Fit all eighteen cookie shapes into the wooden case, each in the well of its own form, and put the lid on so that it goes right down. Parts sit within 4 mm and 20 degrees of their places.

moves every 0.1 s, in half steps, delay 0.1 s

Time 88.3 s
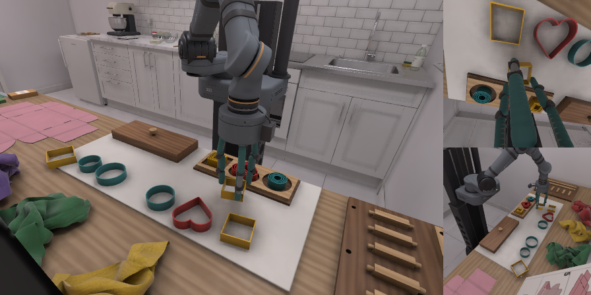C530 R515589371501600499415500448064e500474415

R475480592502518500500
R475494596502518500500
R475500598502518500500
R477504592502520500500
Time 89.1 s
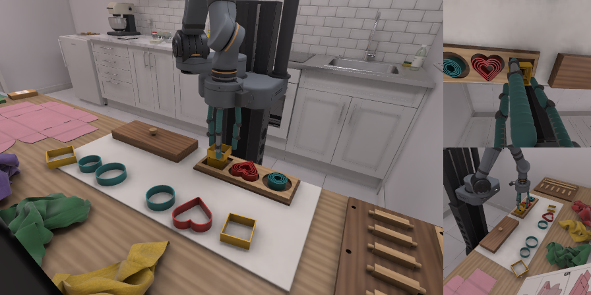C530 R506587405501600500404501472064e493464435

R500506506500502500500
hold
hold
hold
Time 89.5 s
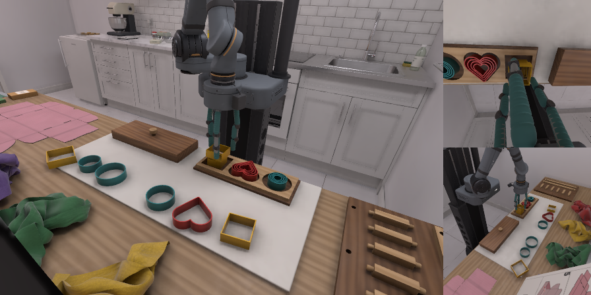C530 R506589407501600500403501474064e493464435

R498502500500498500500
R498504500500494502500
R498506500
R500508500
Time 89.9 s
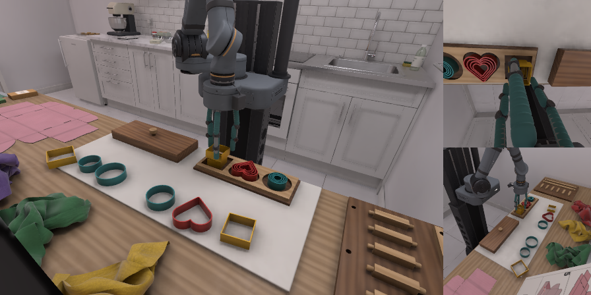C530 R506589407501600500404501471064e493465434

R500510500
R500510500
R500508500500502500500e498510500
R502508500
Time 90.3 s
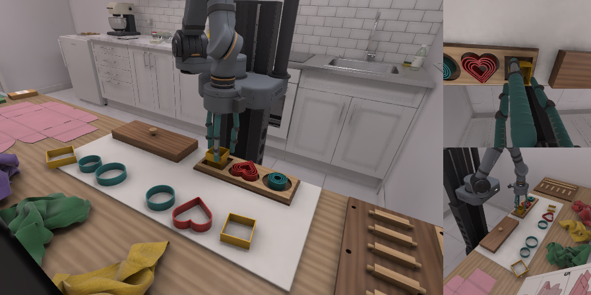C530 R506591407500600500404500471064e494466433

R500508500500504498500
R500508498
R500510498
R500510500
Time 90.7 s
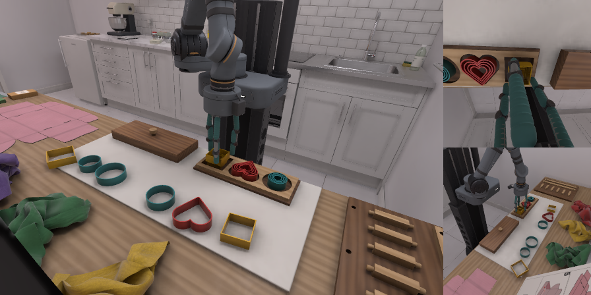C530 R506593406501600500404501473064e494468432

R500510502
R500510500
R500510500
R500508500500500500510
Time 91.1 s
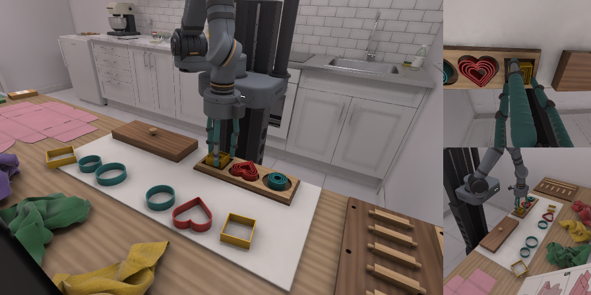C530 R506596407501600500404501473064e495469430

R500506500500500500506
R500502500
hold
hold
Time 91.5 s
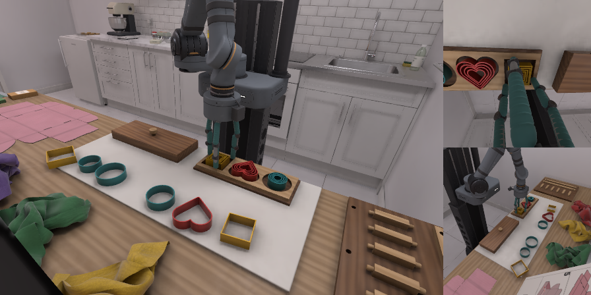C530 R506596407501600500404501473071e495469430

hold
R500472500
R494446500
R458446497500504500500
R420464493500506500500
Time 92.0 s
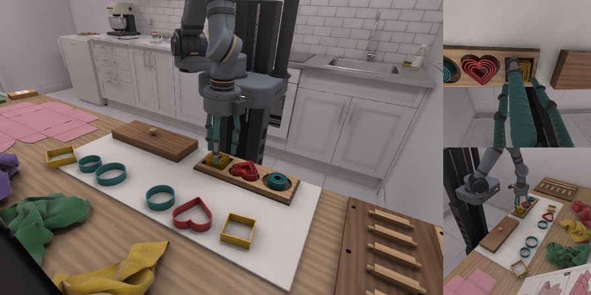C530 R505589406501600500404501474071e490464436

R396482490500510500500
R388494490500514502500
R388498490500514502500
R388500488500514502500
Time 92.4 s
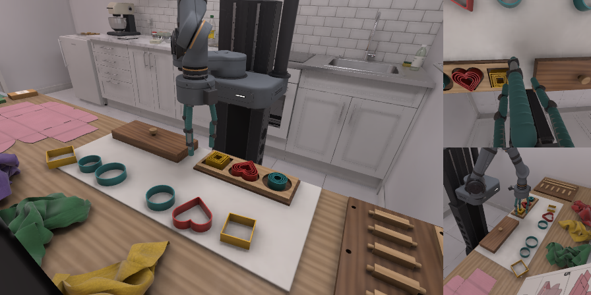C530 R483586405501600500402501482071e477464439

R386500490500516502500
R386500490500516502500
R388500490500516502500
R386502488500516502500
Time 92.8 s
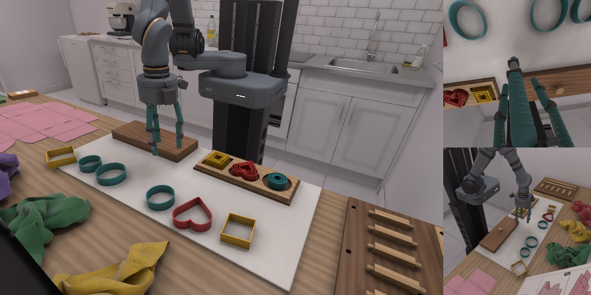C530 R459585403501600500400501493071e464467439

R388502488500514502500
R388500488500514502500
R388500488500516502500
R388502488500516504500
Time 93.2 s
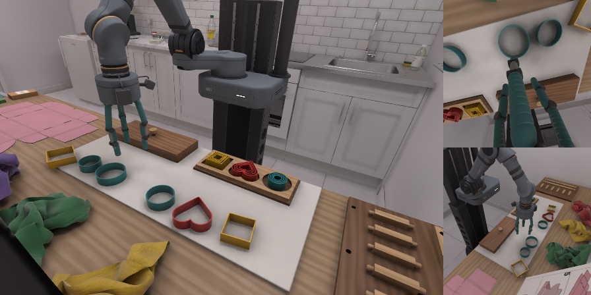C530 R434586401502600500400502504071e451472438

R394510488498514504500
R406518491498514502500
R434530493500512502500
R462534493500508502500
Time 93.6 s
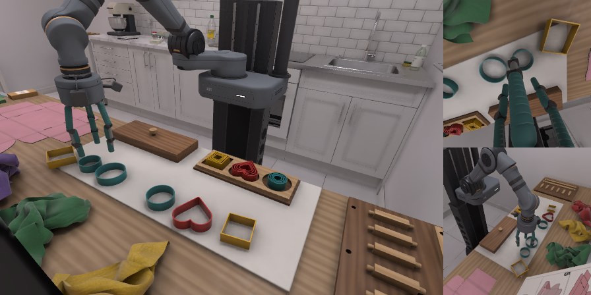C530 R412588399501600500401501515071e440480436

R486524496
hold
hold
hold
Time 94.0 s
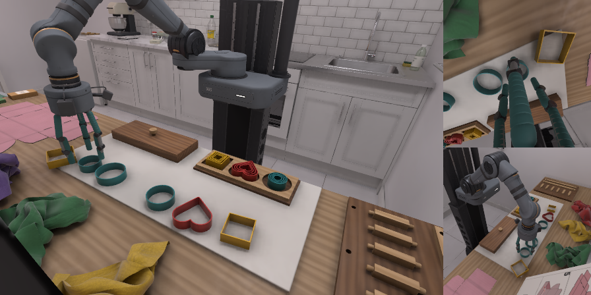C530 R410592398501600500402501517071e438482435

R500508500
R500516502498500500500
R502524502
R502524500
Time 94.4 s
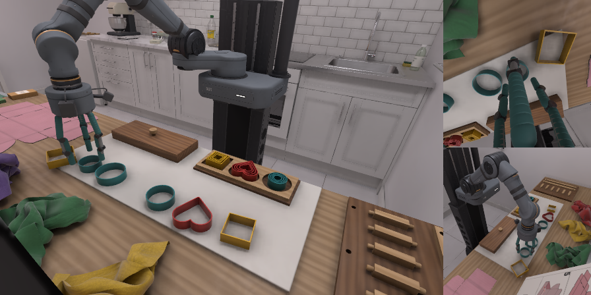C530 R409595399500600499402501517071e437483434

R500520498
R500512498
R500504500
hold
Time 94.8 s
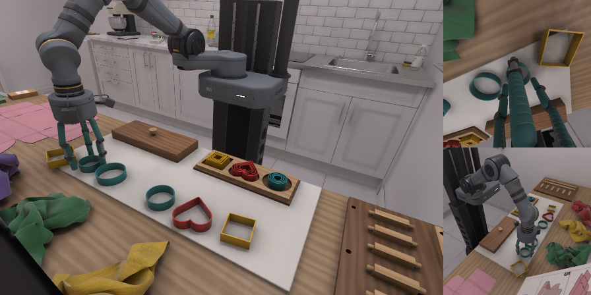C530 R410598399500600499402501517071e437485433

R500500500500500500487
hold
hold
hold
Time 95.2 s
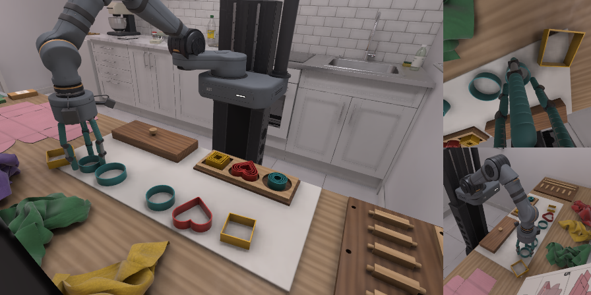C530 R410598399501600499402501517061e437485433

R500500500500500502495
hold
R500496500500500500500
R500474500
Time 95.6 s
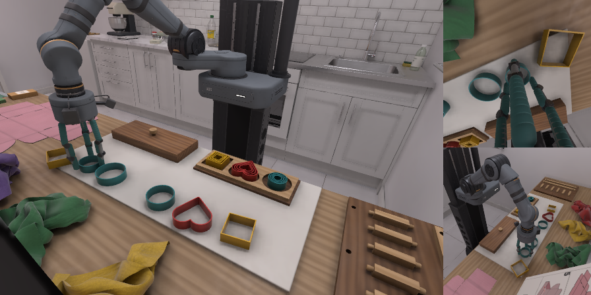C530 R410598399500600499402500517060e437484433

R506448500
R534436498
R564440493
R588460489e556464509
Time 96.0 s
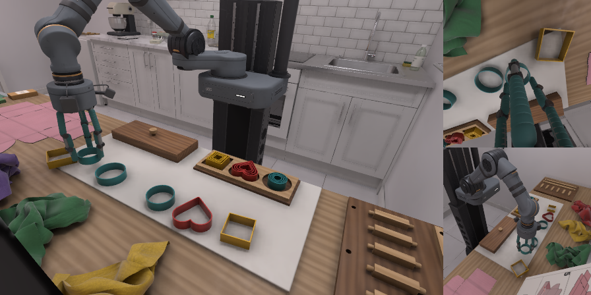C530 R414588398500600499402500517059e444476437

R602482487
R606496490
R608500488
R608500488
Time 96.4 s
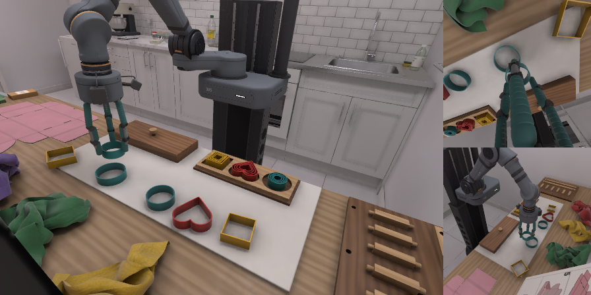C530 R436584396499600499402500518059e456470436

R606500488
R606500490
R606500490
R608500488
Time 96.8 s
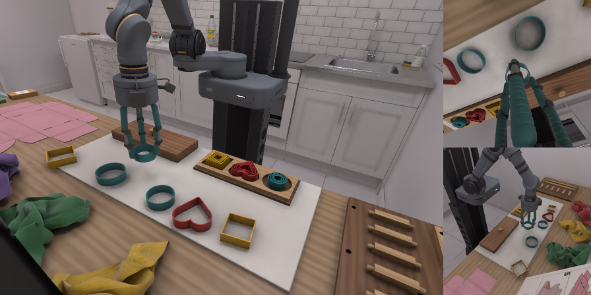C530 R459584393500600499402500518059e469467434

R608502488
R606500488
R606500488
R606500488
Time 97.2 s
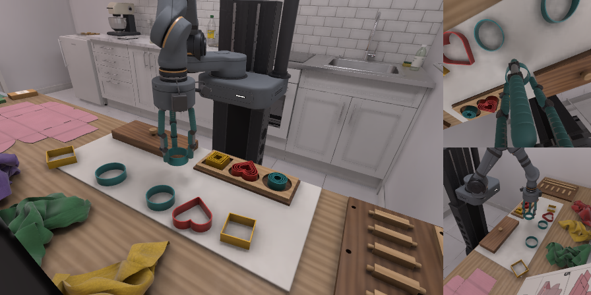C530 R482584390500600499402500518059e481466430

R606500490
R606500488
R606500488e556512485
R608500488
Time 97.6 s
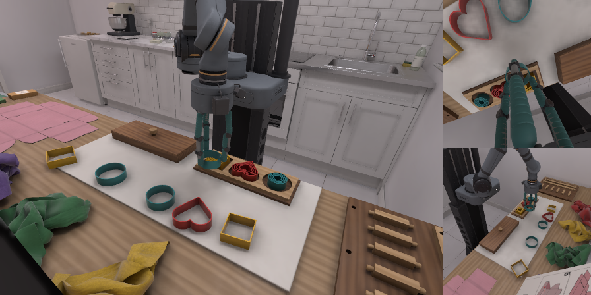C530 R505584387500600499402500518059e494467426

R606500490
R608500488500498496500
R606502486
R600506487
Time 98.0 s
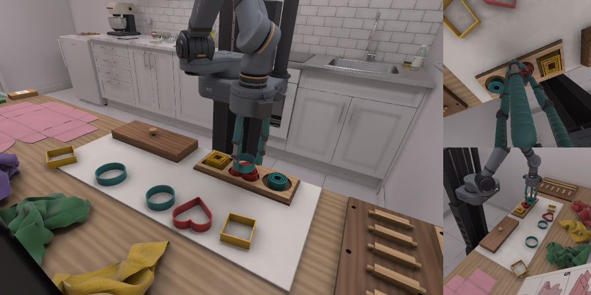C530 R528584385501600500401501517059e508470421

R590510489
R566518493
R540526495
R516518496
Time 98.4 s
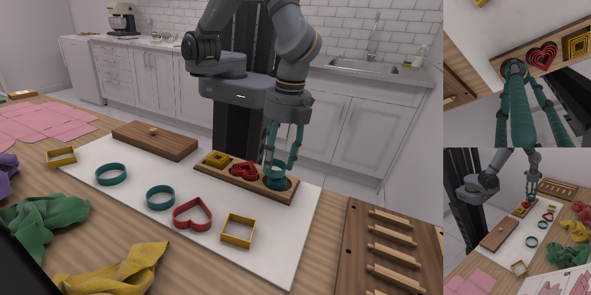C530 R545587383501600500401501517059e519474417

R504506498
hold
hold
R500504500
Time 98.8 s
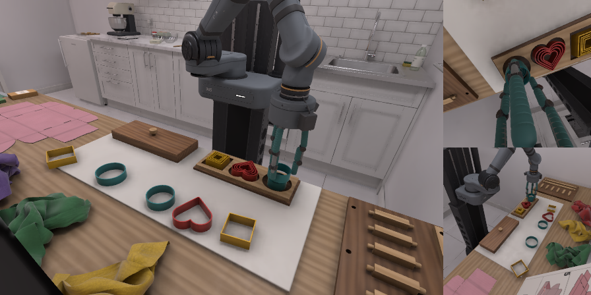C530 R546589382501600500401502517059e519475417

R500510502
R500518502
R500524500
R500528500
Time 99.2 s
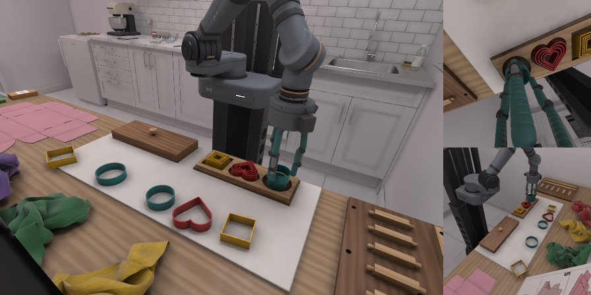C530 R547591383501600500401501517059e520476416

R500526500
R500518500500500500500
R500508500500500500510
R500502498500500500506
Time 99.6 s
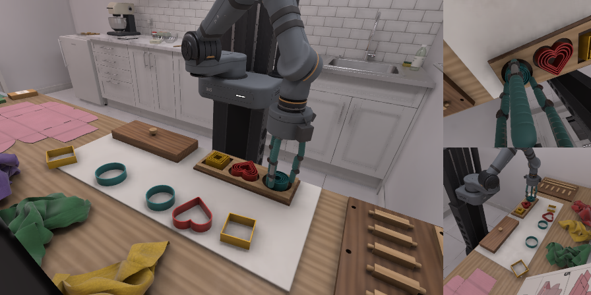C530 R546596383501600500401501517059e521479414

hold
hold
hold
hold
R500476500
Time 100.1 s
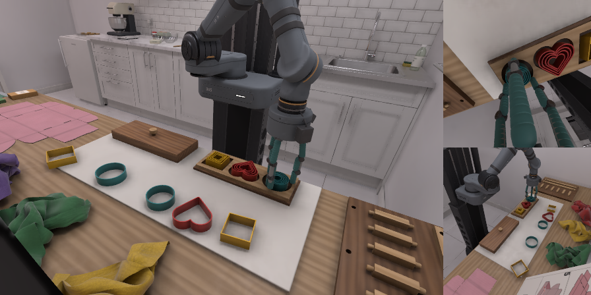C530 R546596382501600500401501517066e521479414

R492452500
R458454491
R422470483500500500513
R400486477
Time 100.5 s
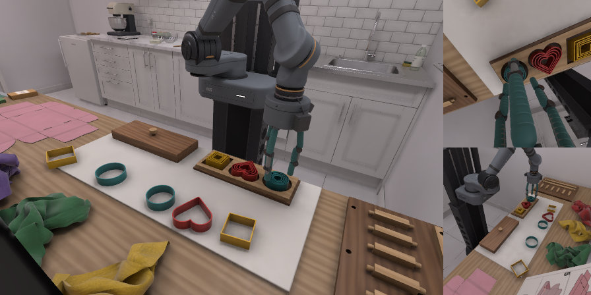C530 R538588381501600499401501517066e514473417

R396494474
R400498475
R400500477500500502500
R398502477
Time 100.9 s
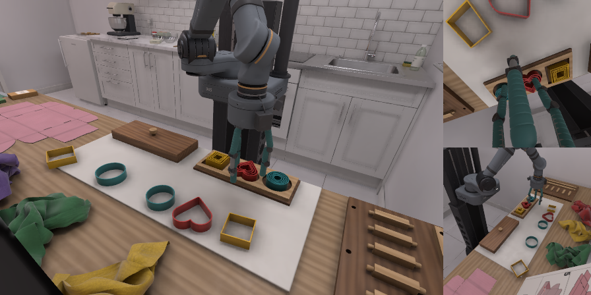C530 R516587376501600500401502517079e500473416

R396500474
R398500475
R398500477
R398500477
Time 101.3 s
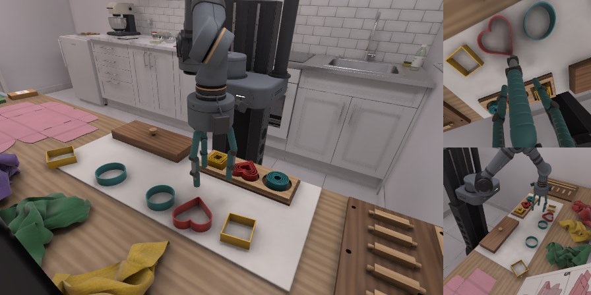C530 R494587370501600500401501516079e488474414

R398502477
R406508477
R416514479
R442524485
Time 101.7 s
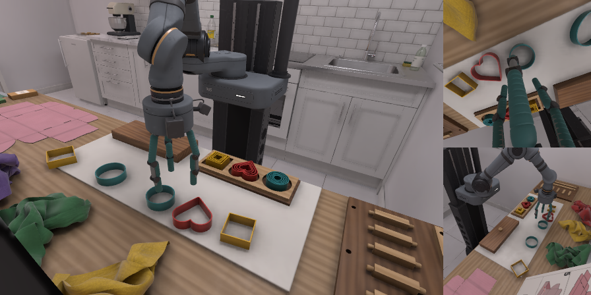C530 R474589366501600500401501517079e476478412

R466528492
R486520496
hold
hold
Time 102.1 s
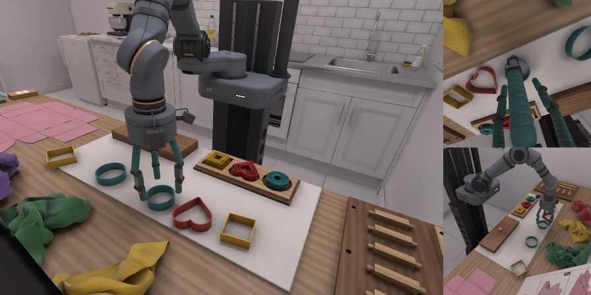C530 R469593365501600500401501517079e474481410

hold
R500508500
R500516500
R500524500
